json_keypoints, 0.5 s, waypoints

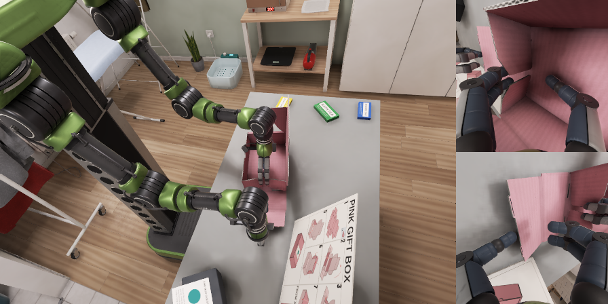R 588 -221 922, -2 53 -85, -7 85 53, 44, tips 0 -31 130, 12 30 131, -12 31 131. L 572 -52 915, 2 -63 -78, -7 77 -63, 51, tips 0 31 144, 12 -38 147, -12 -38 147. Base. Camera 709 -564 1769, -28 57 -78, 96 21 -19
{"right": {"points": [589.7, -284.1, 1024.2, 590.0, -247.8, 905.4, 585.5, -193.3, 939.5], "thumb": [0.0, -31.2, 129.6], "index": [11.5, 30.3, 130.6], "middle": [-11.5, 30.5, 130.9]}, "left": {"points": [569.3, 23.8, 1008.5, 569.6, -24.2, 892.9, 574.6, -79.2, 937.7], "thumb": [0.0, 30.6, 143.7], "index": [11.5, -37.7, 146.6], "middle": [-11.5, -37.6, 146.5]}, "base": [0.0, 0.0, 0.000]}

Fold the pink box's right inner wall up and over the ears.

{"right": {"points": [588.7, -296.6, 1006.2, 590.8, -251.9, 890.2, 586.6, -199.4, 928.7], "thumb": [0.0, -31.4, 129.6], "index": [11.5, 30.5, 130.6], "middle": [-11.5, 30.7, 130.9]}, "left": {"points": [568.7, 23.5, 1004.5, 568.5, -21.7, 886.6, 574.1, -82.8, 936.5], "thumb": [0.0, 38.5, 145.1], "index": [11.5, -37.1, 146.6], "middle": [-11.5, -37.8, 146.6]}, "base": [0.0, -0.2, 0.000]}
